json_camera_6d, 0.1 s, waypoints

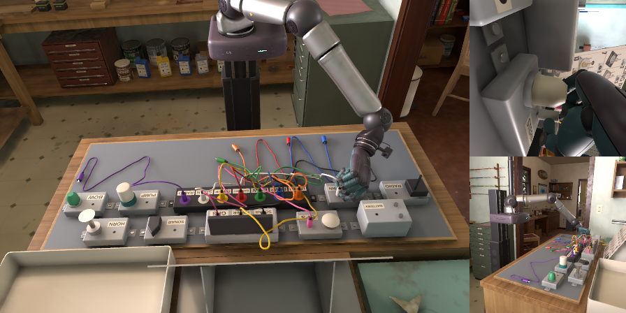R 284 104 976, -71 61 35, 16 62 -77, 2, tips 14 35 106, 18 58 109, 7 45 63, -10 43 56, -22 42 51. Base. Camera 1708, -6 -73 -68
{"arm": {"position": [0.284, 0.104, 0.976], "rotation": [0.688, 0.486, 0.539, 0.158, 0.624, -0.765], "gripper": 0.002, "thumb": [0.014, 0.035, 0.106], "index": [0.018, 0.058, 0.109], "middle": [0.007, 0.045, 0.063], "ring": [-0.010, 0.043, 0.056], "little": [-0.022, 0.042, 0.051]}, "base": [0.000, 0.000, 0.000]}

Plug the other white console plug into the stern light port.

{"arm": {"position": [0.287, 0.110, 0.988], "rotation": [0.687, 0.480, 0.545, 0.160, 0.632, -0.758], "gripper": 0.000, "thumb": [0.021, 0.058, 0.091], "index": [0.023, 0.034, 0.091], "middle": [0.007, 0.045, 0.063], "ring": [-0.010, 0.043, 0.056], "little": [-0.022, 0.042, 0.051]}, "base": [0.000, -0.001, 0.000]}
